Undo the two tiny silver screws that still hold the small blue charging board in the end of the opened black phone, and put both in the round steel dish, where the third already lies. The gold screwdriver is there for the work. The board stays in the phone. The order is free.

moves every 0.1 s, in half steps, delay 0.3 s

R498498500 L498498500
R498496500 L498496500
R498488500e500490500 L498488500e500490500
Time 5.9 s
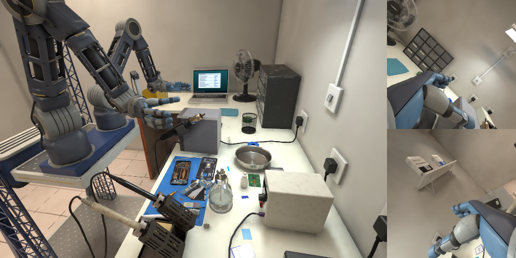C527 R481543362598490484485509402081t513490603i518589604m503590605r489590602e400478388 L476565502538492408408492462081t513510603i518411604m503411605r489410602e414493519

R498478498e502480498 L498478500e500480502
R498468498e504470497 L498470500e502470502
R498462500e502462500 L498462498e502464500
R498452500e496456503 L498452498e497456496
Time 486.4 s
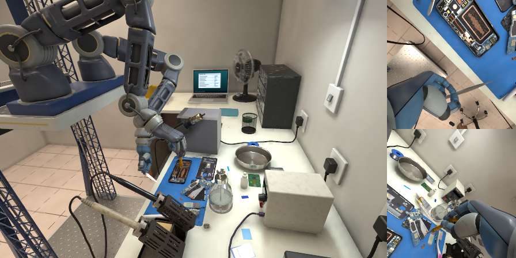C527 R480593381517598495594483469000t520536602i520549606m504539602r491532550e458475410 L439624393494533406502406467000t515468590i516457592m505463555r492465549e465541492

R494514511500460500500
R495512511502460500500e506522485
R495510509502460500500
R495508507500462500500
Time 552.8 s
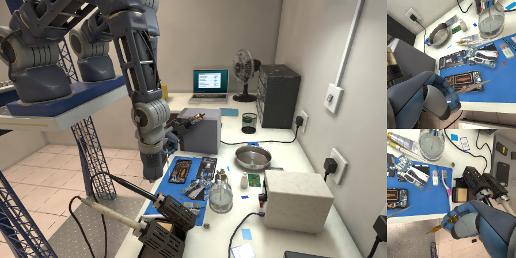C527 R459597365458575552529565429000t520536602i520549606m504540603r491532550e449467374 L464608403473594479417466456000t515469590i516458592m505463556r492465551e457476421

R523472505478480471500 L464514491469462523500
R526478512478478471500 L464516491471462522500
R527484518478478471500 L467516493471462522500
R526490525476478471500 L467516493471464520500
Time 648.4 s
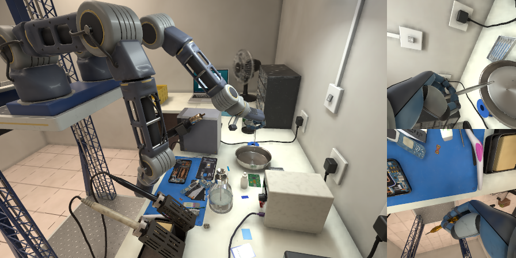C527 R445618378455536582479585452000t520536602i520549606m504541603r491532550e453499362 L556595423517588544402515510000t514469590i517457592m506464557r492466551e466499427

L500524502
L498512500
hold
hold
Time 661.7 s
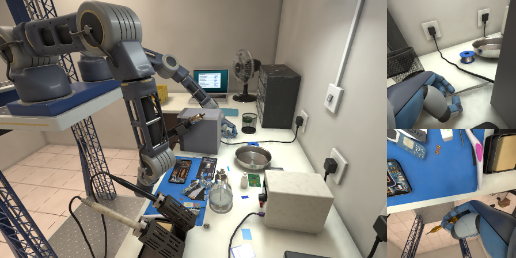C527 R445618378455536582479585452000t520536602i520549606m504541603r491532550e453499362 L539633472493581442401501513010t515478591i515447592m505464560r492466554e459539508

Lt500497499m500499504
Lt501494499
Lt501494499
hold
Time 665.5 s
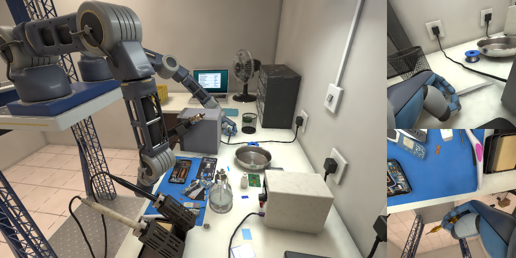C527 R445618378455536582479585452000t520536602i520549606m504541603r491532550e453499362 L540631477493581442401501514000t514471590i515454592m506463556r491465550e460539508

L498490502
hold
hold
hold
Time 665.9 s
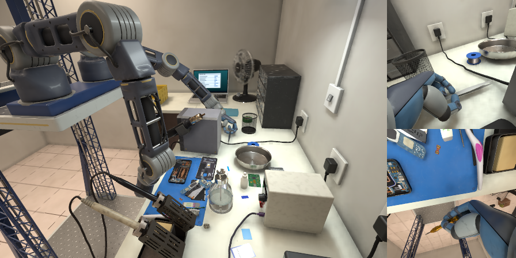C527 R445618378455536582479585452000t520536602i520549606m504541603r491532550e453499362 L540629478493581442401501513000t515471590i516454592m506463557r491465551e460536510

L498484498
L498470500
L498454502
L498440500
L496426501
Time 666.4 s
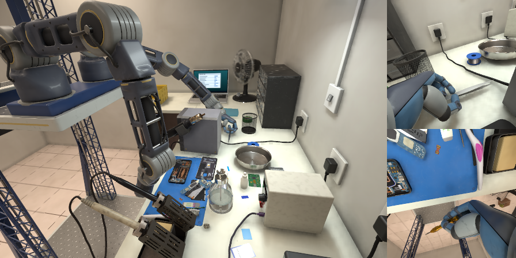C527 R445618378455536582479585452000t520536602i520549606m504541603r491532550e453499362 L540628478493581442401501514000t515471590i516454592m506463557r491465551e460535511

L496416499
L494412499
L494410499
L492410499
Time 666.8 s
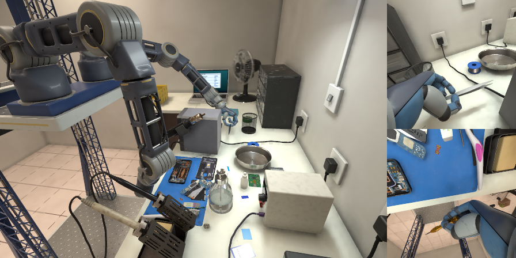C527 R445618378455536582479585452000t520536602i520549606m504541603r491532550e453499362 L540616478493581442401501513000t515471590i516454592m506463557r491465551e460523517

L488412498500498500500
L483414496
L479414495
L469418492498498500500
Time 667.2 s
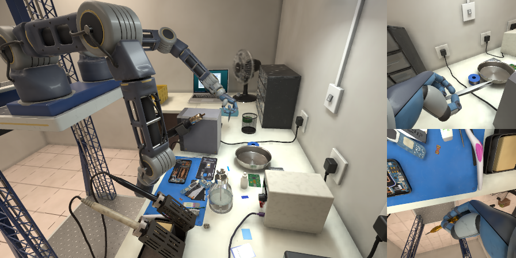C527 R445618378455536582479585452000t520536602i520549606m504541603r491532550e453499362 L539594478493581442401501513000t515471590i516454592m506463557r491465551e457501524

L456428486498496500500
L439446485500496500500
L425464483500496500500
L417486484t500497499i500504498
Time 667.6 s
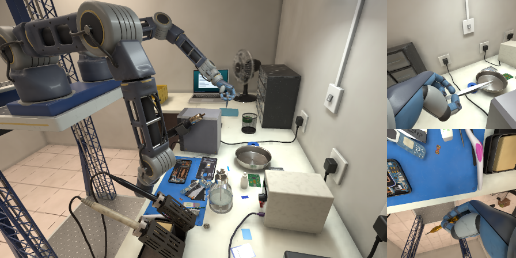C527 R445618378455536582479585452000t520536602i520549606m504541603r491532550e453499362 L533577477494581442401501511000t515471590i516454592m506463557r491465551e451486529

L415504486r500500499
L419518487t500496499m500500499
L426524489
L436524489t500497499
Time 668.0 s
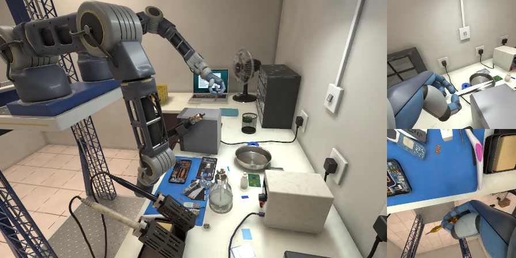C527 R445618378455536582479585452000t520536602i520549606m504541603r491532550e453499362 L520571473496581442400501508000t515471590i516454592m506463557r491465551e442483537

L448522491e466546527
L463518493i501503498m500500501e475538520
L475516496r500500501e487524510
Le496514503
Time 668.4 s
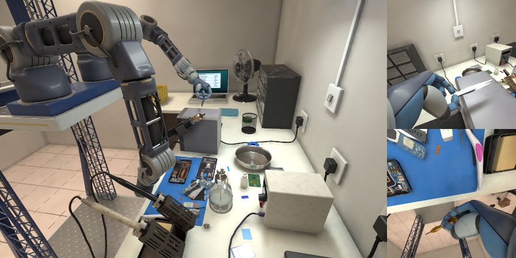C527 R445618378455536582479585452000t520536602i520549606m504541603r491532550e453499362 L504576471496581442400501508000t515471591i516454592m506463556r491465550e431492546

L496502499
hold
hold
L498506502
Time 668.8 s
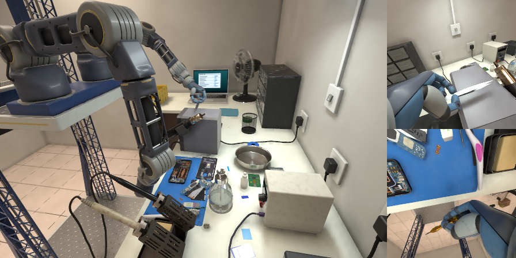C527 R445618378455536582479585452000t520536602i520549606m504541603r491532550e453499362 L499579470496581442400501508000t514471591i516454592m506463557r491465551e427498549

L498516502
L498518502
L499516504
L499514504
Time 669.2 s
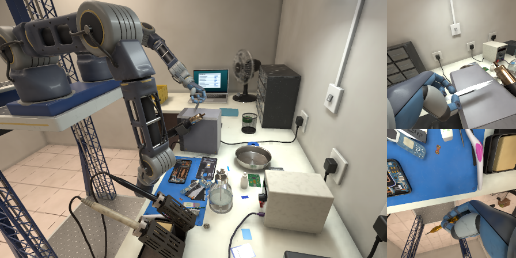C527 R445618378455536582479585452000t520536602i520549606m504541603r491532550e453499362 L499580470496581442400501508000t514471591i516454592m506463557r491465551e427499549

L498512502
L498508500
L498504500
Lt501497498i500502500
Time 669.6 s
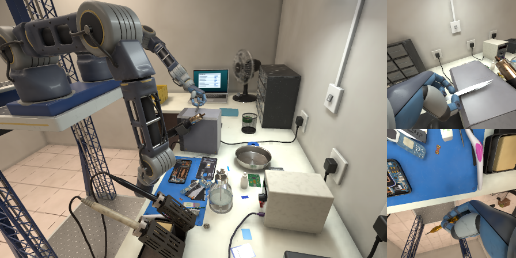C527 R445618378455536582479585452000t520536602i520549606m504541603r491532550e453499362 L499584470496581442400501509000t514471591i516454592m506463557r491465551e427502549

hold
hold
L498496500506500499500
L498492500514500496500
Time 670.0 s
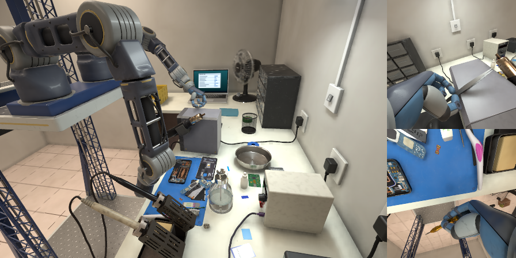C527 R445618378455536582479585452000t520536602i520549606m504541603r491532550e453499362 L499585471496581442400501509000t515471591i516454592m506463557r491465551e427504549

L498492498519500493500i500504498
L498494498523498495500
L498496498527500494500
L498496498527500492500
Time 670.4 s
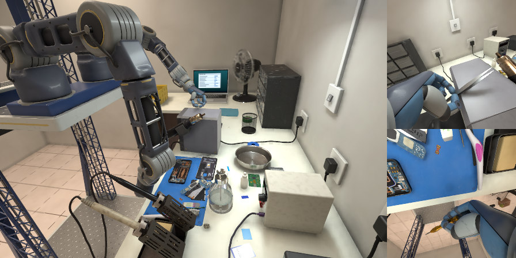C527 R445618378455536582479585452000t520536602i520549606m504541603r491532550e453499362 L499585471497585447400502509000t515470590i516454593m506463557r491465551e428502549

L497498496523500493500
L498498498520500495500t500498500
L498498498516500496500i500501499
L498498498512500496500
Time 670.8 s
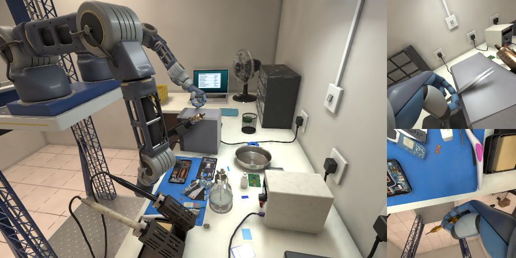C527 R445618378455536582479585452000t520536602i520549606m504541603r491532550e453499362 L499585471502593464401505509000t515469589i516457591m506463557r491465551e432499547

L498498498506500499500t499498500i500502499
L498498500t500498499
Lt500498499r500500499
Lt500497499i500503499m500500499
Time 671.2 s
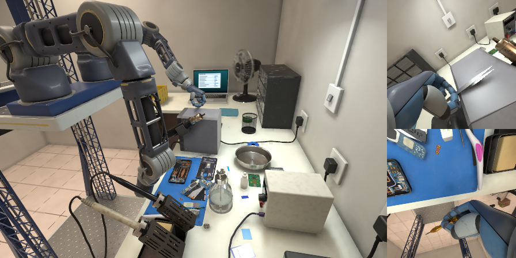C527 R445618378455536582479585452000t520536602i520549606m504541603r491532550e453499362 L499585471504597474401507510000t515468590i516458591m506463557r491465551e434497545

Lm500500498r500500498
Lt500498500r500500499
Lt500501500i500498499m499500501r500500501
Lt500507501i499490500m499500504r500501504
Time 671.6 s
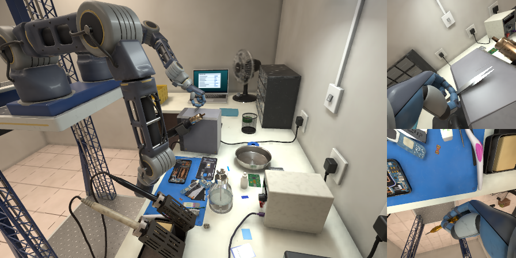C527 R445618378455536582479585452000t520536602i520549606m504541603r491532550e453499362 L499585471504597475401507510000t515467589i516458591m506463556r491465550e434497545

Lt500511502i498485501r500501505
Lt499511502i498487501m500500502r500501505
Lt500507501m500500502
Lt500503499m500500503
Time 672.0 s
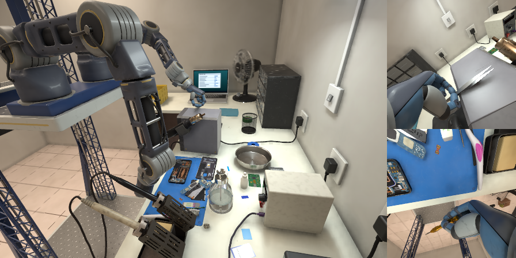C527 R445618378455536582479585452000t520536602i520549606m504541603r491532550e453499362 L499585471504597475401507510000t515470590i516453591m505463558r492466552e434497545

hold
Lm500500502
hold
hold
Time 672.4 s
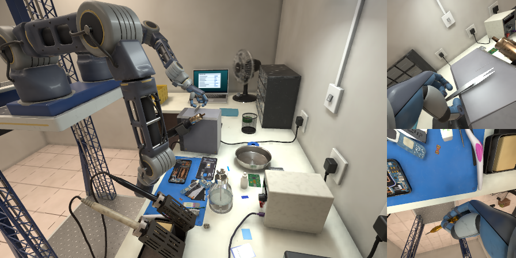C527 R445618378455536582479585452000t520536602i520549606m504541603r491532550e453499362 L499585471504597475401507510013t514479591i514443592m505463561r492466556e434497545

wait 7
L498498502497500505500
L499498504491498509500
L499500504486498514500
L499500506483498521500
L501500506483496523500
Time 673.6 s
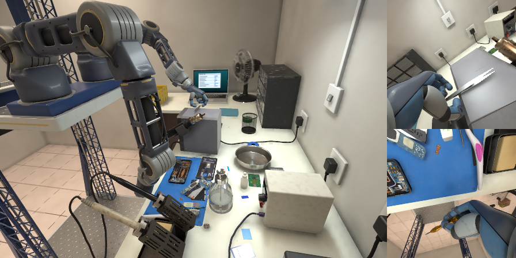C527 R445618378455536582479585452000t520536602i520549606m504541603r491532550e453499362 L499585471502596473401505509014t514479590i514442592m505463562r492466556e434496544

L501500506485496524500
L499500504490498526500
L499500504494498527500
L498502502498498529500
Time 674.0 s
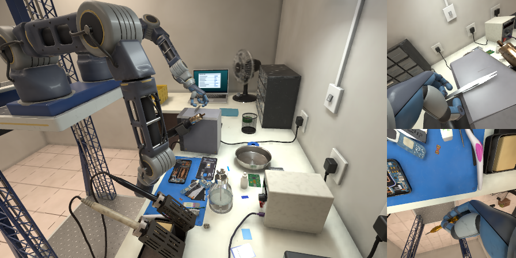C527 R445618378455536582479585452000t520536602i520549606m504541603r491532550e453499362 L499585472488591461401490507014t514479590i514442592m505463562r492466556e439486540

L498502500502498528500
L500500500506500527500
L500498502508500527500
L500498500510500527500
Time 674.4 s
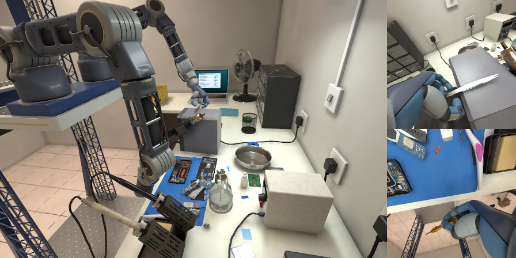C527 R445618378455536582479585452000t520536602i520549606m504541603r491532550e453499362 L498586472470585457405470506014t514479590i514442592m505463562r492466556e453469518

L498500500510500527500
L498500500508500529500
L498502502508500529500
L498502500508502529500
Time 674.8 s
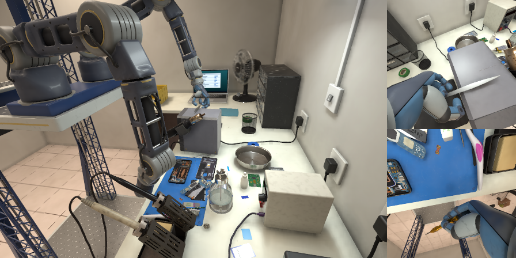C527 R445618378455536582480585452000t520536602i520549606m504541603r491532550e453499362 L498586473454580462413451504014t514479590i514442592m505463562r492466556e464463489

L498500500508500527500e521530434
L496500501508500527500
L498500500510500527500
L498500500510500529500
